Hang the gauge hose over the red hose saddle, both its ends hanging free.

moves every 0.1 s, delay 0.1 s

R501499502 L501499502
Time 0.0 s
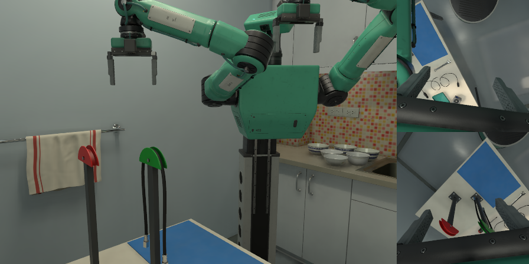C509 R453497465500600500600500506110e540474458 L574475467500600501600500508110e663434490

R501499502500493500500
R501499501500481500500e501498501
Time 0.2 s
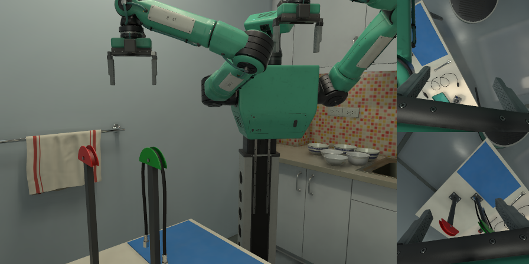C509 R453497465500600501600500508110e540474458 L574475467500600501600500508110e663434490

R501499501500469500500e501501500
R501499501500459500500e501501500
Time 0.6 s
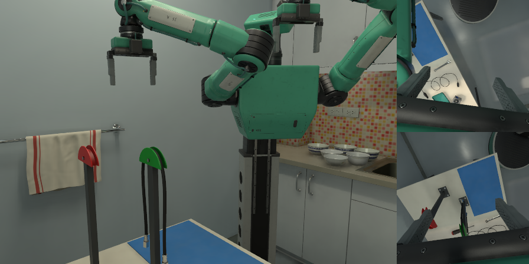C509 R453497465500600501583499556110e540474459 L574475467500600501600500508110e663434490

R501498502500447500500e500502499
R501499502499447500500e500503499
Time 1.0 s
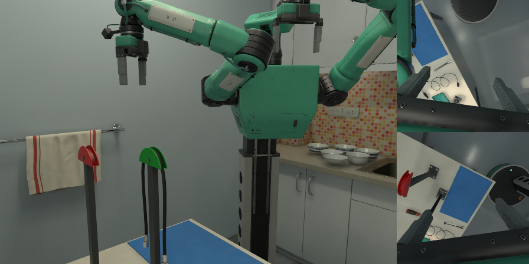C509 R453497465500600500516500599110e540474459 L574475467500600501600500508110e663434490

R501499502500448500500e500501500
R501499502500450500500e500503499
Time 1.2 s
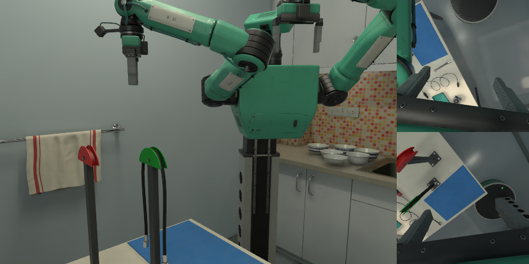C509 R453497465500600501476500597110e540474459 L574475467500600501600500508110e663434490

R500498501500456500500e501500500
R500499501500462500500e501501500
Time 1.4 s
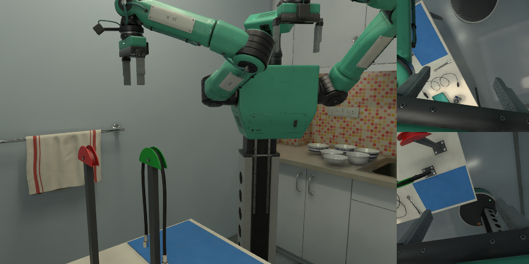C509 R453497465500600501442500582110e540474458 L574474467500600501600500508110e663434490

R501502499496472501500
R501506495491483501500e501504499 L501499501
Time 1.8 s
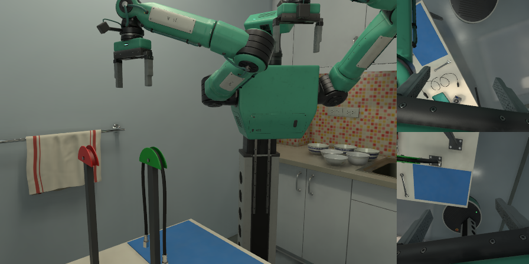C509 R453499463500600492416505554110e541474459 L575474467500600501600500508110e663434490

R499510489485489500500e498502499
R500510489485489500500e501489504
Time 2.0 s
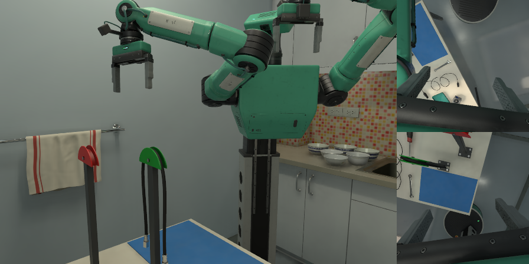C509 R452502461502598481412511546110e540474458 L574475467500600501600500508110e663434490

R500510489485489500500e504471511
R501509490484489500500e502463515
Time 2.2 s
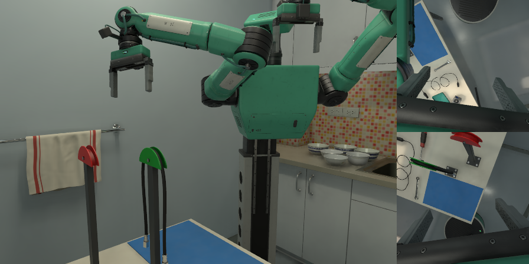C509 R452505458504595470408516536110e540472459 L574475467500600501600500508110e663434490

R501509491485489500500e498464515
R501510489485489500500e493475510
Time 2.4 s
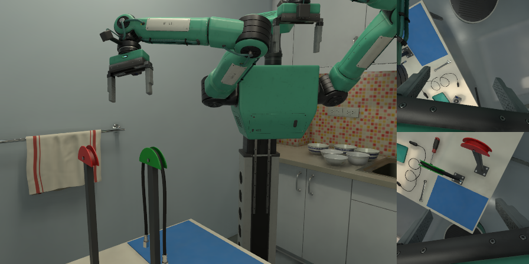C509 R452507455508591459406520526110e540463462 L575475467500600501600500508110e663434490

R501511488485489500500e488488504
R501511489485489500500e485490503
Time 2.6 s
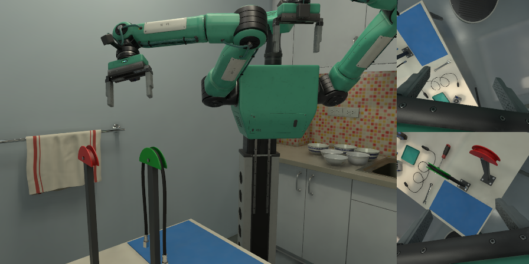C509 R452510453512586450404522515110e538457465 L575474467500600501600500508110e663434490

R501511490485489500500e481481508
R501511490485489500500e478482507
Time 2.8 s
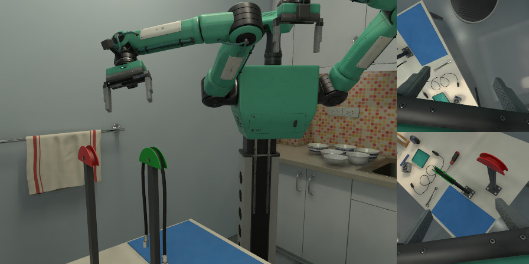C509 R452513450517579442403524504110e535455466 L574475466500600501600500508110e663434490

R501510491485489500500e476490503
R501511490485489500500e472487506
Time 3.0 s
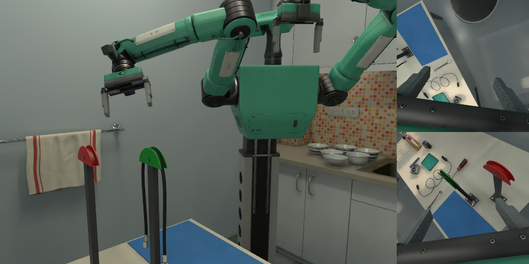C509 R453515447522572435403524493110e530450467 L574475467500600501600500508110e663434490

R501512489485489500500e469487508
R501511490485489500500e467491506
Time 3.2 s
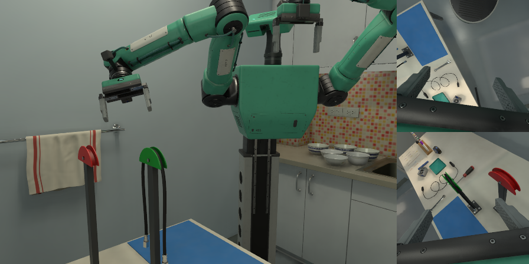C509 R453518444529564429404523482110e524447469 L574475467500600501600500508110e663434490

R502511491485489500500e463490509
R502512491485489500500e460491510
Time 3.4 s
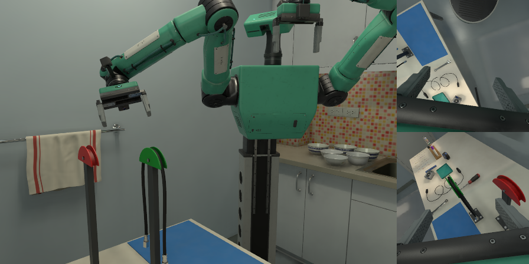C509 R453521442535556425406520471110e516445470 L574474467500600501600500508110e663434490

R502512491485489500500e460498508
R502512491486489500500e457500510
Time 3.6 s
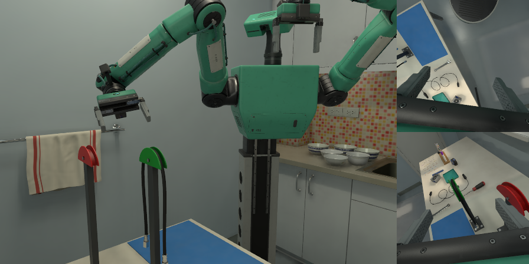C509 R453524439542547422409516461110e507443473 L574475467500600501600500508110e663434490

R502513490486489500500e457504510
R502513491485489500500
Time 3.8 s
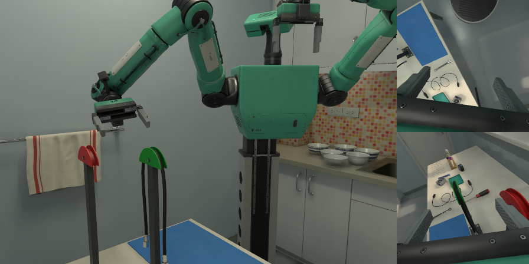C509 R454527437549538421413512452110e498442475 L574475467500600501600500508110e663434490

R502512492486489500500
R502511492488490500500e471518500
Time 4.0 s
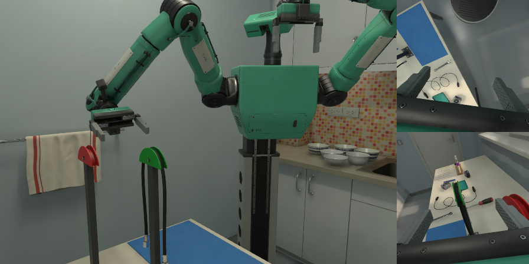C509 R454530435555529422418506444110e489445476 L574475467500600501600500508110e663435490

R502508495491494500500e476510504
hold
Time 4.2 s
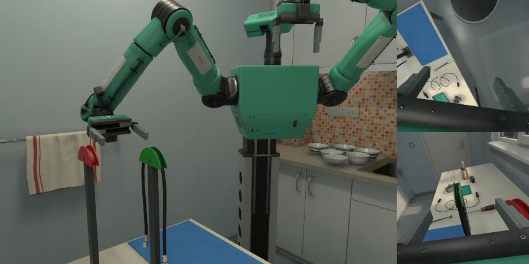C509 R454533432561522424422501438110e483449476 L574475466500600501600500508110e663435490

hold
hold
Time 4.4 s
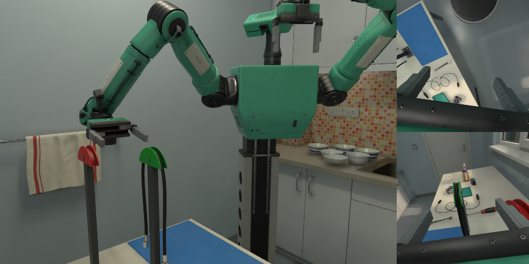C509 R454534432561520424422500437110e480450476 L574475467500600501600500508110e663434490

hold
hold
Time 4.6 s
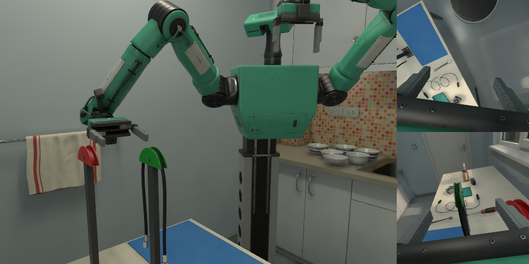C509 R454533433561520424422500437110e480449476 L575474467500600501600500508110e663434490

hold
hold
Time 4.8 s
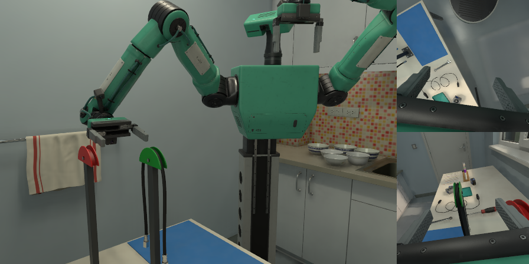C509 R454533432561521424422500437110e480450476 L574475467500600501600500508110e663434490

R502498502
hold
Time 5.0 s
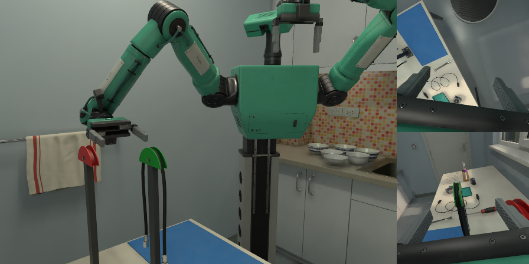C509 R454533433561521424422500437110e480450476 L574475467500600501600500508110e663434490

hold
hold
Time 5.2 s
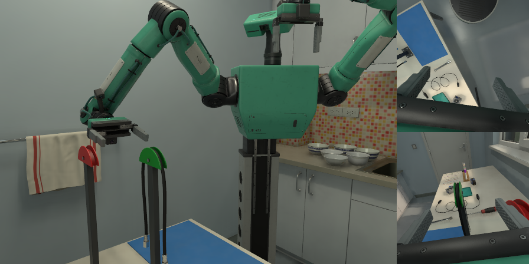C509 R454533433561521424422500437110e480449476 L574475467500600501600500508110e663434490

R504506499501499500484
R509514497501499501460
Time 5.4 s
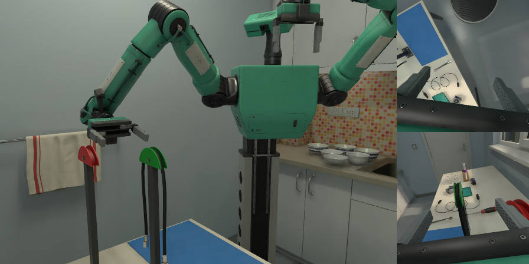C509 R454534432561521424422500437110e480449476 L574475467500600501600500508110e663434490

R513520494502500502460
R516523492502500502460
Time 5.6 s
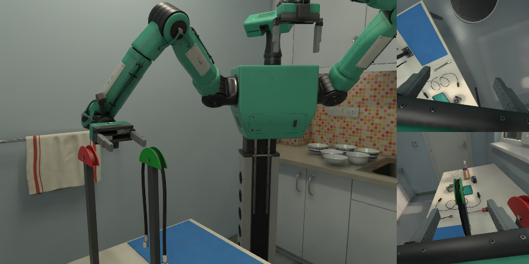C509 R456538431562522424422500437071e480451475 L574475467500600501600500508110e663434490

R517522490502500502472
R516519488502500502500
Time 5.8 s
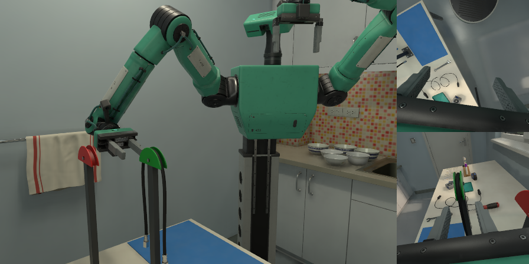C509 R460543429561524425423500437035e482454472 L574475467500600501600500508110e663434490

R516515487502500501500
R515511488502500501500
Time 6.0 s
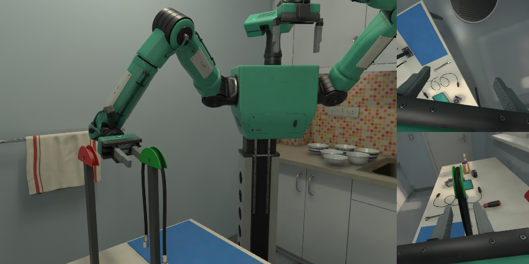C509 R463548426561526425423500437035e484456470 L574475467500600501600500508110e663434490

R512507489502500502500
R510505491
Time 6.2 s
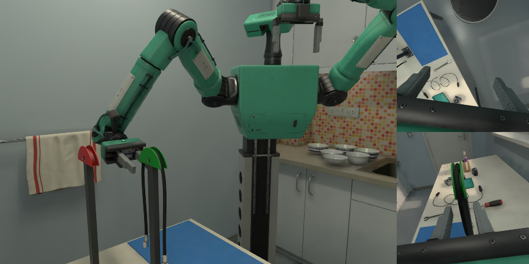C509 R466550423561528426423500437035e486458468 L574475467500600501600500508110e663434490

R506502495
hold
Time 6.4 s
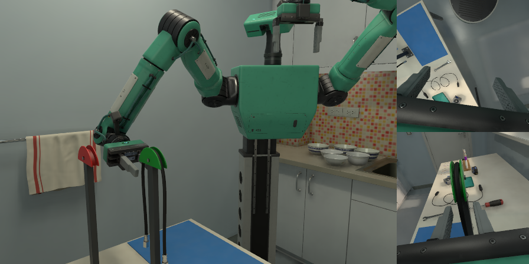C509 R468551421561529426423500437035e488458467 L574475467500600501600500508110e663434490

hold
R501499502500500500464
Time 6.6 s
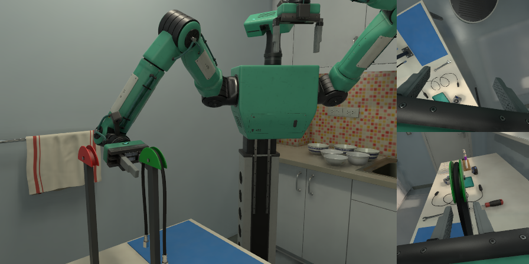C509 R468551421561529426423500437035e489459467 L574475467500600501600500508110e663434490

hold
hold
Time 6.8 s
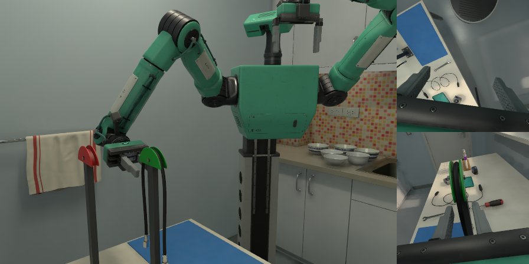C509 R468551421561529426423500437021e489459467 L574475467500600501600500508110e663434490

R501498501
hold
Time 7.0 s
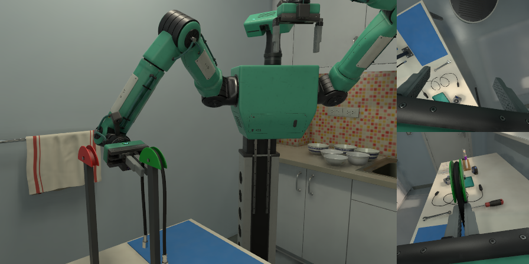C509 R468551421561529426423500437006e489459467 L574475467500600501600500508110e663434490

hold
hold
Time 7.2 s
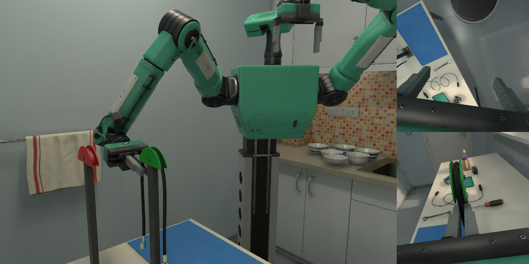C509 R468551421561529426423500437006e489459467 L574475467500600501600500508110e663434490

hold
hold
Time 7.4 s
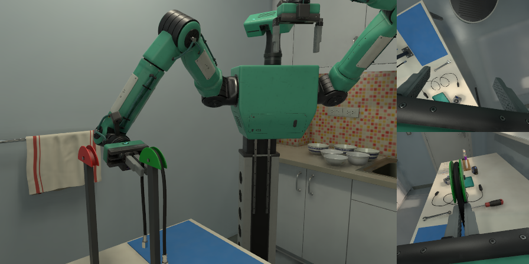C509 R468551421561529426423500437006e489459467 L574475467500600501600500508110e663434490

R502498502
hold
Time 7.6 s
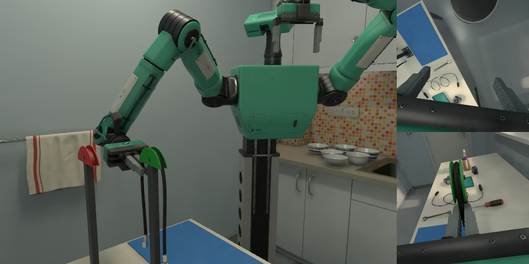C509 R468551421561529426423500437006e489459467 L574475467500600501600500508110e663434490

hold
hold
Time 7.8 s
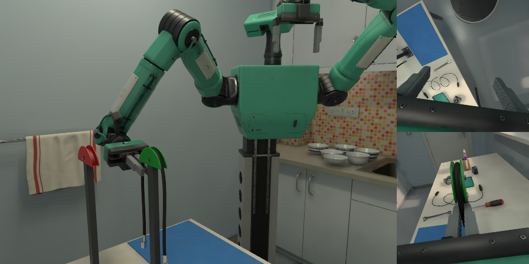C509 R468551421561529426423500437006e489458467 L574475467500600501600500508110e663434490

R500498502
R499498503502500502500
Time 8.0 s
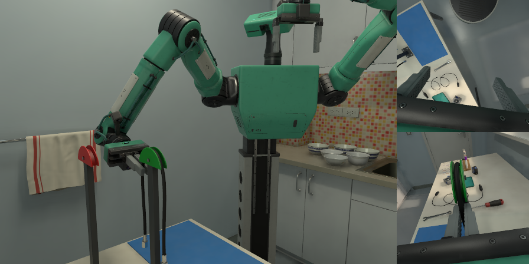C509 R468551421561529426423500437006e489458467 L574475467500600501600500508110e663434490

R497498505503501503500
R495495508506501505500
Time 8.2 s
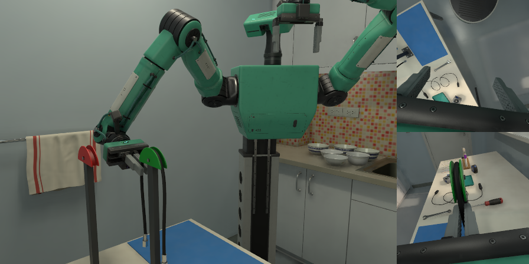C509 R468551421560531426423500437006e489458467 L574475467500600501600500508110e663434490

R493492511508500507500
R494486511511500509500
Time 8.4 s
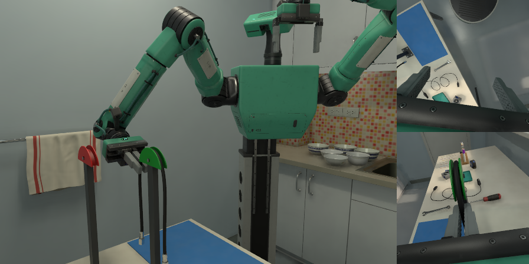C509 R466550423558538428422500437006e492456467 L574475467500600501600500508110e663434490

R495479510513500510500
R498473506513500511500
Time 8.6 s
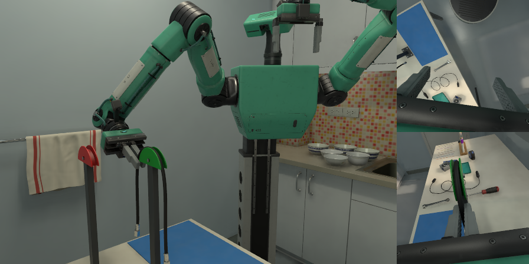C509 R464547425555548432422500437006e497453468 L574475467500600501600500508110e663434490

R500470502513500511500
R504468497514500511500
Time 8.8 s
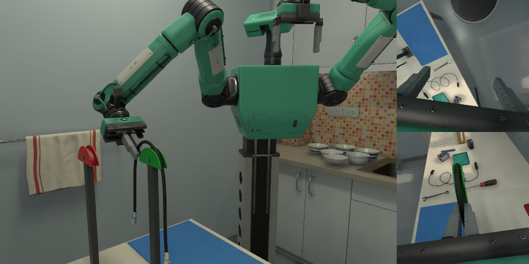C509 R464541426550559437422500437006e505449469 L574475467500600501600500508110e663434490

R508468492514500511500
R512470488514500511500
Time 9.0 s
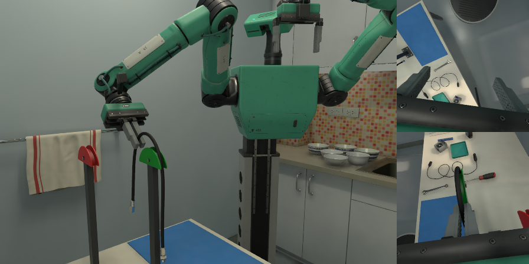C509 R465534425545570444422500437006e515445470 L574475467500600501600500508110e663434490

R515473485513500511500
R515478483511500509500
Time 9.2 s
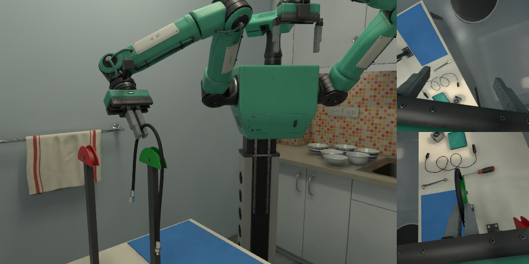C509 R467528422538579452422500437006e526445471 L574475467500600501600500508110e663434490

R514485484509500507500
R509492487506500505500
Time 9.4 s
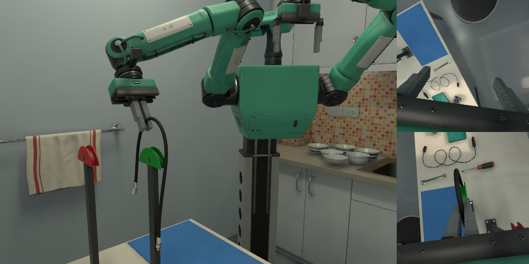C509 R471524418533585459422500437006e534445471 L575475467500600501600500508110e663434490

R504495490504500503500
R499497494
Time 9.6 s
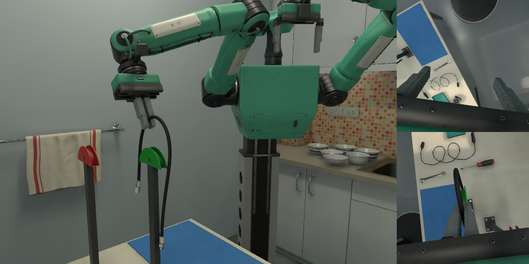C509 R472522415530588463422500437006e538447471 L575475467500600501600500508110e663434490

R495498496
R490499498e488500497
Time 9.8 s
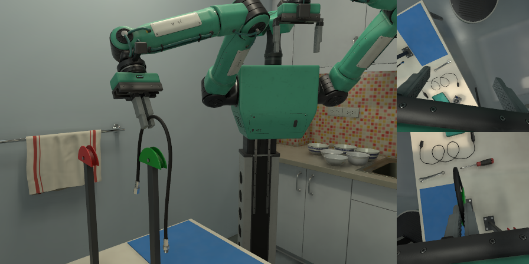C509 R471522413529589464422500437006e538448470 L575475467500600501600500508110e663434490

R487499501
R481499505
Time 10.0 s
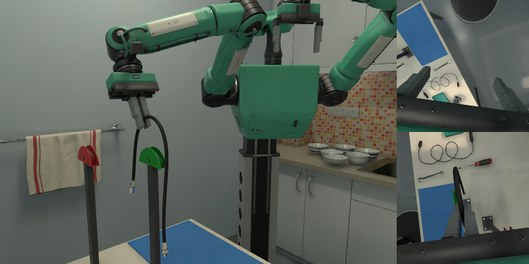C509 R469522413530588464422500437006e536448470 L575474467500600501600500508110e663434490

R475499510
R471499512
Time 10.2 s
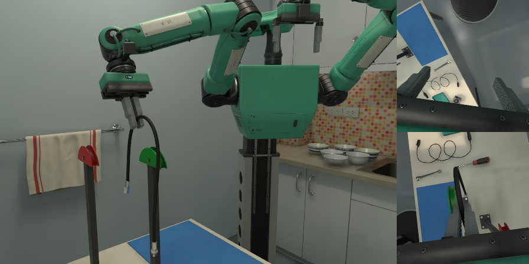C509 R464522414530588464422500437006e532448469 L575475467500600501600500508110e663434490

R469499512
R469499512
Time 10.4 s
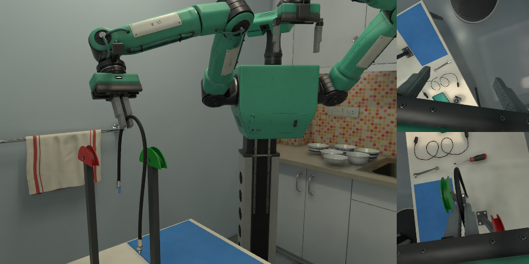C509 R457522416530588464422500437006e527448469 L574475467500600501600500508110e663434490

R470499512
R471498512
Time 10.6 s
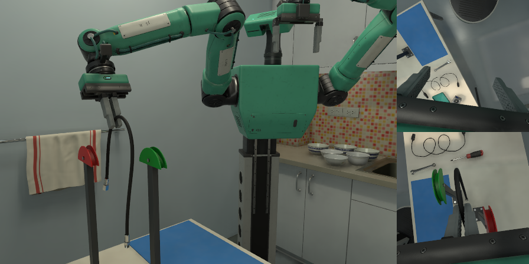C509 R450523418530588464422501437006e521448468 L574475467500600501600500508110e663434490

R472498511
R475498510
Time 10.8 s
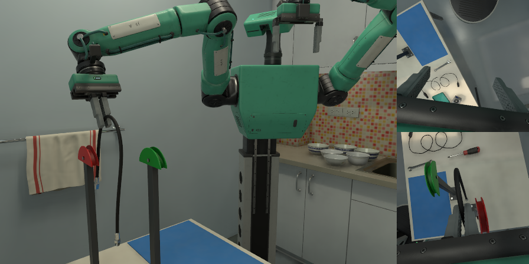C509 R443522421530588464422500437006e515448468 L574475467500600501600500508110e663434490

R478499508
R484499503
